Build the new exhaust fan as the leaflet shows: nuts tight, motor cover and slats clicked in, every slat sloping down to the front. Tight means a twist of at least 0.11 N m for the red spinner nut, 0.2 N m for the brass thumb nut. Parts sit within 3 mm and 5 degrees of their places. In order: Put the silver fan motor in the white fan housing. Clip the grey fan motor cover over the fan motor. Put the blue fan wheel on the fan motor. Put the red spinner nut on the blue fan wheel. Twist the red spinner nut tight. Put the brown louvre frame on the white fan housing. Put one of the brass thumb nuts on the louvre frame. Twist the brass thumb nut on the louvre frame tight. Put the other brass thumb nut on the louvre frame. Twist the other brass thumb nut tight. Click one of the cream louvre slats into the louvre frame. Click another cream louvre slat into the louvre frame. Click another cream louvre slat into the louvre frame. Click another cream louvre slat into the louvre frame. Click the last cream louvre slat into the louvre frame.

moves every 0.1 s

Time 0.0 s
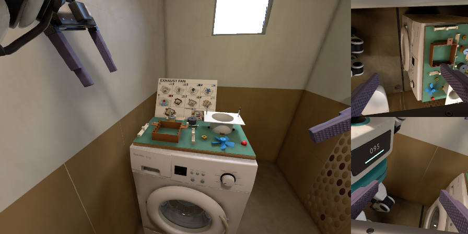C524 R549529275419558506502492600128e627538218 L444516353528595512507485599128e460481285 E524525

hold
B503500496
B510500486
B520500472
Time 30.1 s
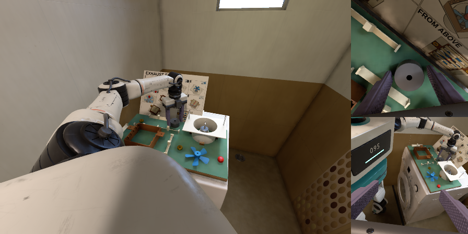C535 R569525233441558556564492576128e593534140 L497625408500600500586500551073e446552352 E563536

L500500500
L500500500500500500460
L500500500500500500460
L500500500500500500460
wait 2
L500500500500500500460
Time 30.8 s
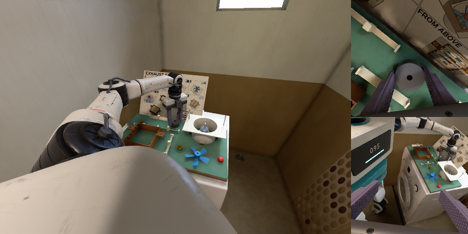C535 R569525233441558556564492576128e593534140 L497626408500600500586500551057e446552352 E563536

L500500500500500500490
L500500500500500500490
L500500500500500500490
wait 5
L500497500
L500491500
L500479500
L500468500
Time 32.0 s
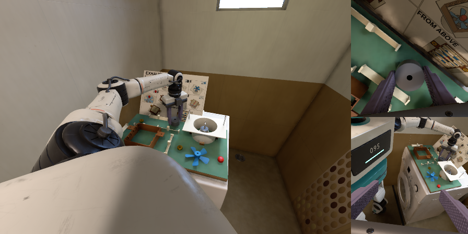C535 R569525233441558556564492576128e593534140 L497621407500600500586500551057e446550352 E563536

L501460500501500499500
L503456499504500498500
L511454497511500495500
L521452494517500493500
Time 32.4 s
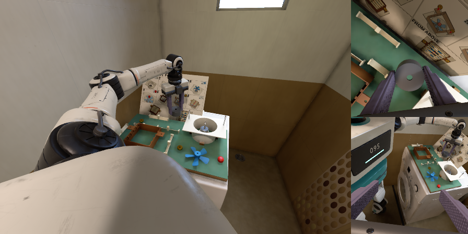C535 R569525233441558556564492576128e593534140 L499602407504600509586492551057e441544351 E563536

L533453487519500492500
L542456482517500492500
L546468477509500495500
L547482474501500498500
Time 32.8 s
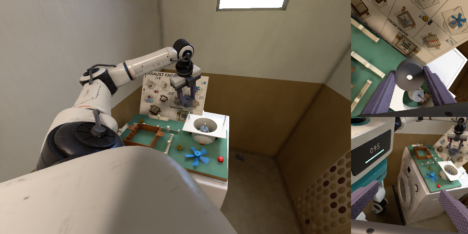C535 R569525233441558556564492576128e593534140 L516584400513594532584472547057e440543351 E563536

L545503473492500503500
L541521472484500507500e559521508
L532535475481501509500
L521540480482501508500
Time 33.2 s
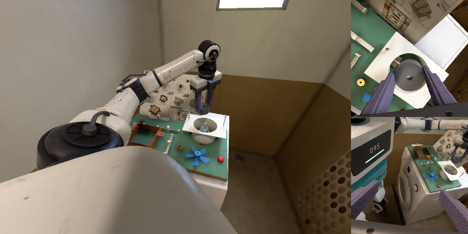C535 R569525233441558556564492576128e593534140 L533591388505599513586489551057e464552355 E563536

L511541488488500505500
L504537495494500502500
L501525499
L499512500
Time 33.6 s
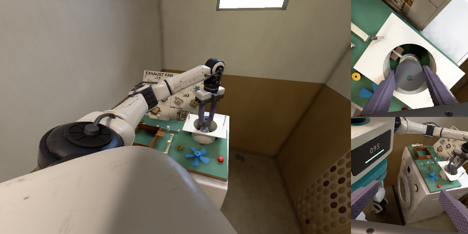C535 R569525233441558556564492576128e593534140 L536606385500600500586500551057e470556354 E563536

L500504501
hold
L500500500
hold
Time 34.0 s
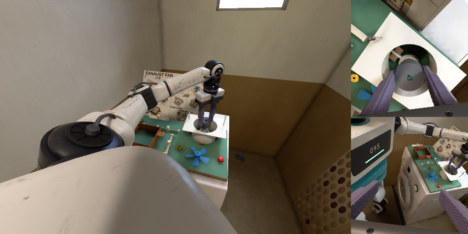C535 R569525233441558556564492576128e593534140 L536607385501600501586499551057e469557354 E563536

hold
L500502500
L500504500
L499505500
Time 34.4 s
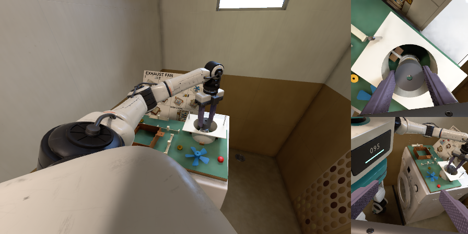C535 R569525233441558556564492576128e593534140 L536608385501600501586499551057e469557354 E563536

L500505500
L500506500
L500507500499500501500
L500509500
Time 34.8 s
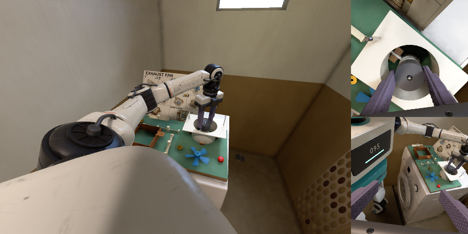C535 R569525233441558556564492576128e593534140 L536611385500600500586500551057e469558353 E563536

L500511500500500500500
L500513500
L500512501
L500512500
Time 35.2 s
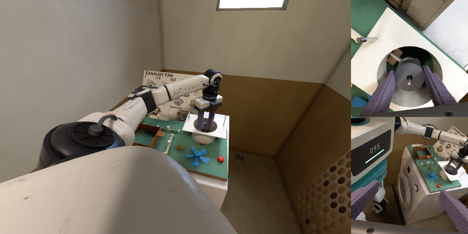C535 R569525233441558556564492576128e593534140 L536617385500600500586500551057e469559353 E563536

L500512500
L500509500
L500506500
hold
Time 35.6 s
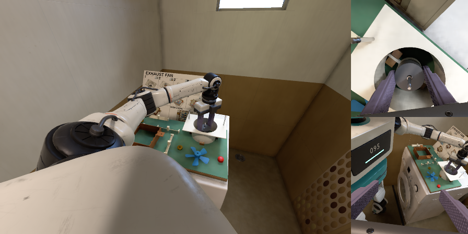C535 R569525233441558556564492576128e593534140 L536620385500600500586500551057e469560353 E563536

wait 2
L500503500
L500505500
L500509500
L500512500
L500514500
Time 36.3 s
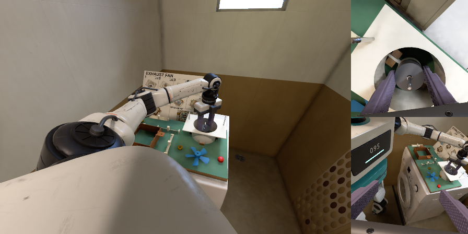C535 R569525233441558556564491576128e593534140 L536620386501600500586499551057e469561353 E563536

L500515500
L500515500
L500514500
L500511500
L500507500
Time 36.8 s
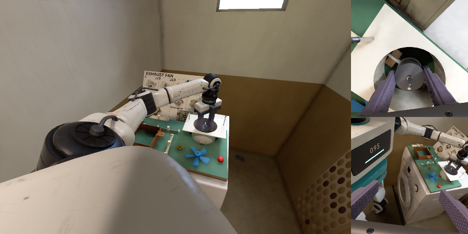C535 R569525233441558556564491576128e593534140 L536620386500600500586500551057e469561353 E563536

L500502500
L500499500
L500498500
hold
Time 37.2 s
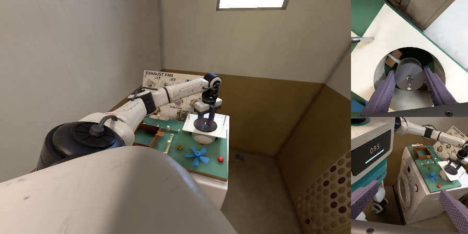C535 R569525233441558556564492576128e593534140 L536620385500600500586500551057e468560353 E563536

hold
L500499500
L500500500500500500517
hold
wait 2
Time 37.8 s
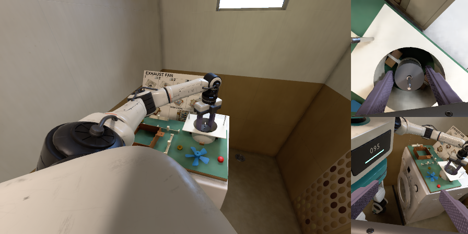C535 R569525233441558556564492576128e593534140 L536620385500600500586500551074e468560353 E563536

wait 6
L500501500
hold
hold
hold
L500496500
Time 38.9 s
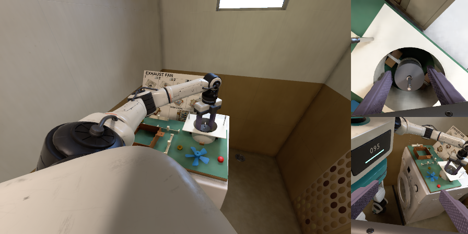C535 R569525233441558556564492576128e593534140 L536620385500600500586500551074e468561353 E563536

L500491500500500500469
L500478499502501498500
L499467497505503496500
L496461490512511494500
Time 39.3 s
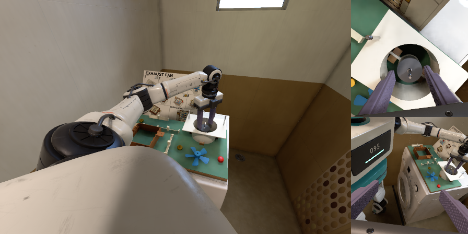C535 R569525233441558556564492576128e593534140 L536609384505600506588493547050e465558353 E563536

L494462481517519492500
L489473467517528495500
L485485456514535500500
L483497450511539505500
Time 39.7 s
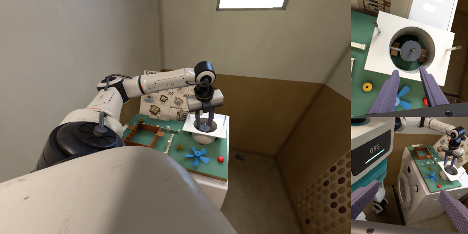C535 R569525233441558556564492576128e593534140 L531599369517595526598482501043e447549353 E563536

L482504449507539509500
L483512455505534511500
L486519464504527510500
L491527476502518508500
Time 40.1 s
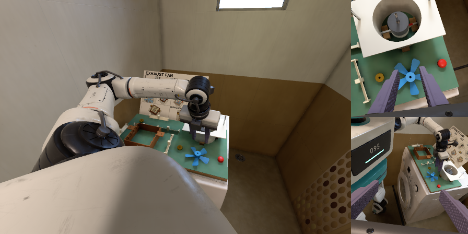C535 R569525233441558556564492576128e593534140 L524605351516595527590498456043e440545351 E563536

L495532488500509505500
L498527495
L500516499
L500507500
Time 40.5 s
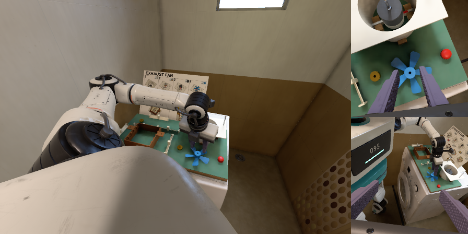C535 R569525233441558556564492576128e593534140 L523614349514596525587500451043e441547351 E563536

L500502500500500500500
hold
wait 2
L500503500
L500509500
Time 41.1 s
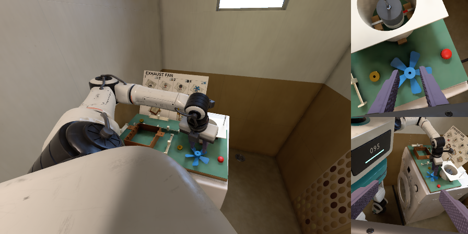C535 R569525233441558556564492576128e593534140 L523615349514596526587500451043e441548351 E563536

L500517500
L500523500500501499500
L500520499
L499512500500500500500
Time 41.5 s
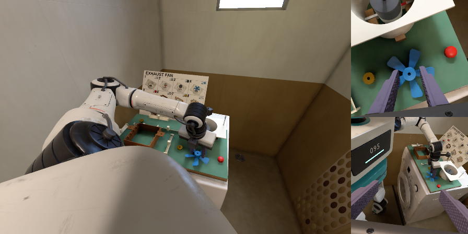C535 R569525233441558556564492576128e593534140 L523623349515596525587499451043e441549351 E563536

hold
L500501500
L500500500500500500460
L500500500500500500460
L500500500500500500460
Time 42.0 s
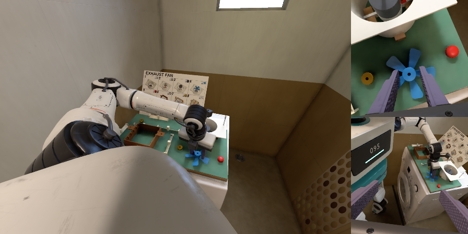C535 R569525233441558556564492576128e593534140 L523624349515596525587500451043e441550351 E563536

hold
L500500500500500500472
hold
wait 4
L500497500
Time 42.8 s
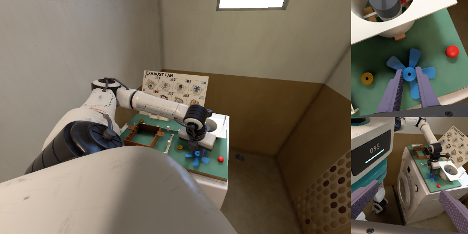C535 R569525233441558556564492576128e593534140 L523624349515596525587500451026e441550351 E563536

L500493500
L500482500
L500472500
L501464503500499500500
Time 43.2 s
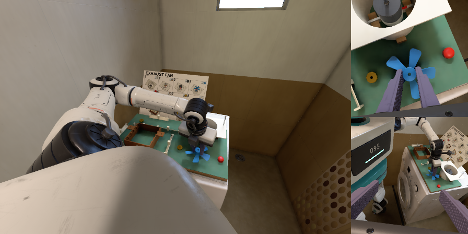C535 R569525233441558556564492576128e593534140 L523617349515596525587500451026e441548351 E563536

L503461508500498500500
L507464518500495500500
L510470528500492501500
L514481538500490501500
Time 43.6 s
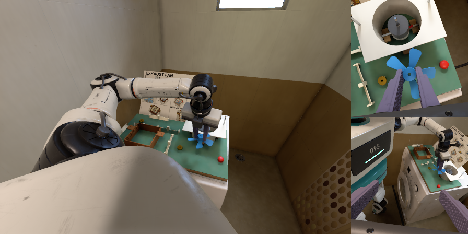C535 R569525233441558556564492576128e593534140 L526601357513596526590500457026e444548352 E563536

L516490544500489500500
L517496546501488500500
L516497545502488499500
L514499539502490499500
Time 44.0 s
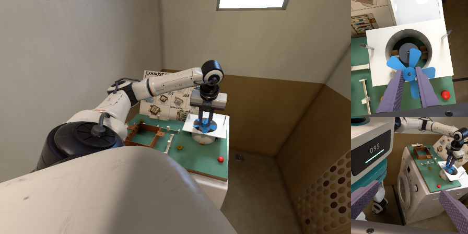C535 R569525233441558556564492576128e593534140 L533598376508596527596500474026e455553354 E563536

L511499531501492500500
L507499519501495500500
L504500510502497500500
L501502504
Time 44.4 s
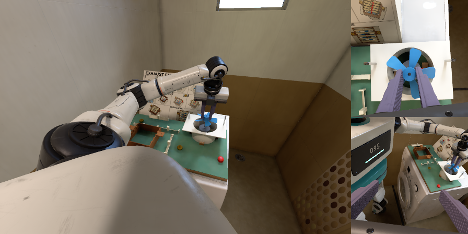C535 R569525233441558556564492576128e593534140 L536598385505596528598500482026e461555354 E563536

L500504501
hold
hold
hold
L500501500
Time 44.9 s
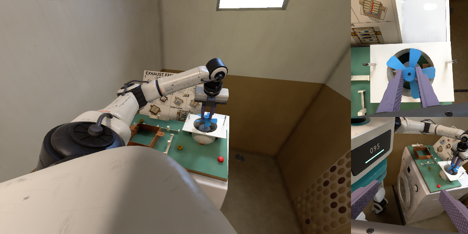C535 R569525233441558556564492576128e593534140 L536599385505596529598500482026e461555354 E563536

L500502500499500500500
L500503500
L501503500499500499500
L501504500
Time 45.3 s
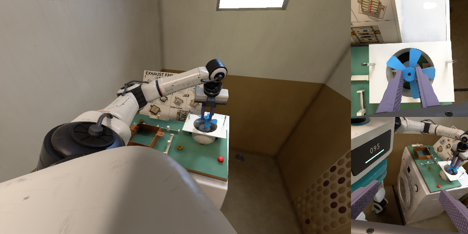C535 R569525233441558556564492576128e593534140 L536600385506596528598499482026e461555354 E563536

L500505500
L500508500
L500511500
L500513500
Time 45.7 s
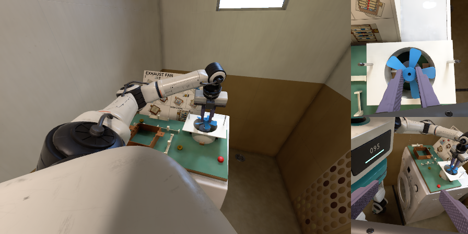C535 R569525233441558556564492576128e593534140 L536604385506596528598499482026e460556354 E563536

L500513500
L500512500
L500512500
L500509500
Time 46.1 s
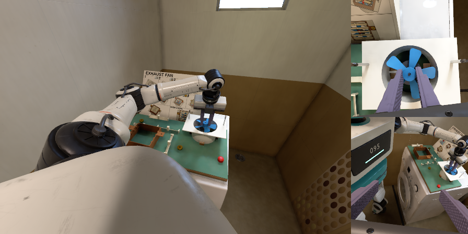C535 R569525233441558556564492576128e593534140 L536609385506596528598499482026e459557353 E563536

L500506500
hold
hold
hold
L500502500499500500516
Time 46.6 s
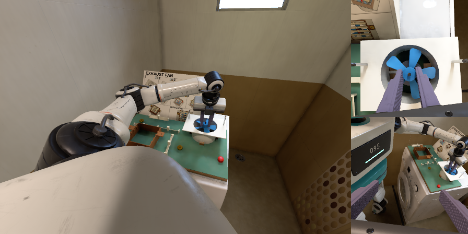C535 R569525233441558556564492576128e593534140 L536610385506596528598499482026e459557353 E563536

hold
hold
hold
hold
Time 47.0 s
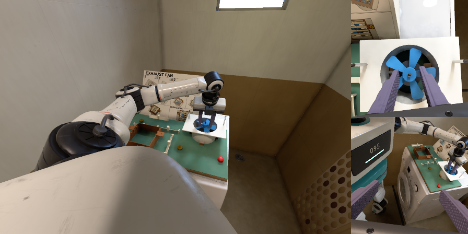C535 R569525233441558556564492576128e593534140 L536611385506596527598499482042e459557353 E563536

hold
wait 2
L500496500
L500491499500500500497
L501484499500499500500
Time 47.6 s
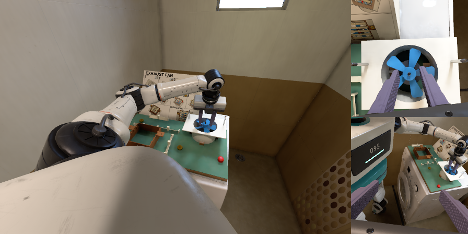C535 R569525233441558556564492576128e593534140 L536608385506596527598499482042e459557353 E563536

L501481498500497498500
L504487492499490494500
L506495486497482490500
L508500480495474486500
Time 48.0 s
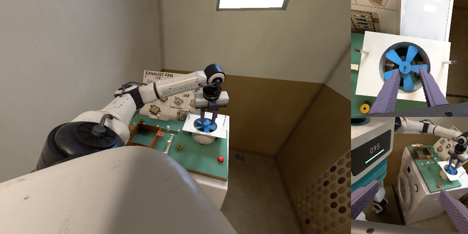C535 R569525233441558556564492576128e593534140 L538603381511596527599487503039e458556353 E563536

L510502475493467484500
L511502472492463484500
L512502471491461485500
L511503471491461487500
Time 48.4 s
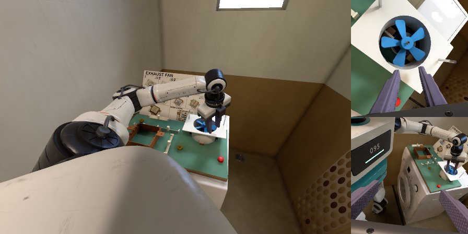C535 R569525233441558556564492576128e593534140 L543604369519595524577470556039e457558353 E563536

L510503471491461489500
L509503471489460493500
L508503470486460496500
L508503470485460500500e531508498
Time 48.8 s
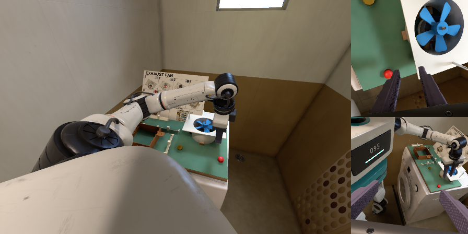C535 R569525233441558556564492576128e593534140 L547605356515597518528478593039e464564352 E563536

L507504470484461504500e529495501
L505508474486467506500e525490501
L503513480488475507500e519493500
L501521488492485505500e508497500
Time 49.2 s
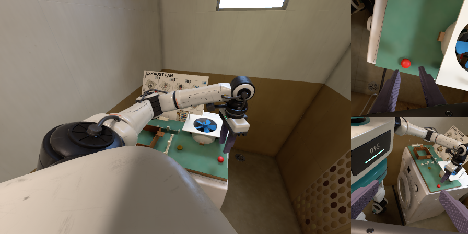C535 R569525233441558556564492576128e593534140 L549610346501600503485498599039e475562352 E563536

L500526494496493503500e501503499
L500521498e498504499
L500513499
L500506501500500499500
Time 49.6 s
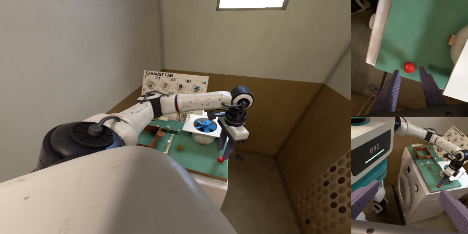C535 R569525233441558556564492576128e593534140 L549618344499600500482499598039e476563351 E563536

hold
hold
hold
L499503500
L499508499
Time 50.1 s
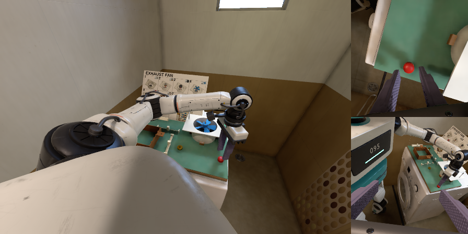C535 R569525233441558556564492576128e593534140 L549619345500600500482500598039e475563351 E563536

L499517499
L499522500500499500500
L499519500
L500511500
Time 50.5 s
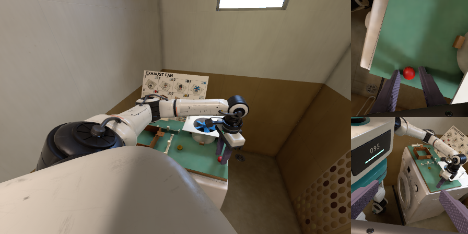C535 R569525233441558556564492576128e593534140 L548626344500600500481500598039e474566351 E563536

L500505500
hold
hold
L500500499500500500461
hold
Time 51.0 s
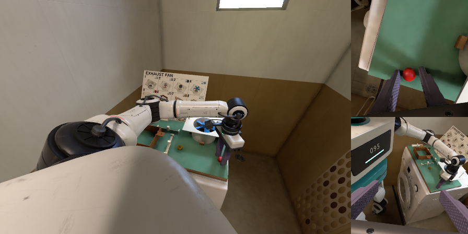C535 R569525233441558556564492576128e593534140 L548628344500600500481500598039e474566351 E563536

L500500500
hold
hold
hold
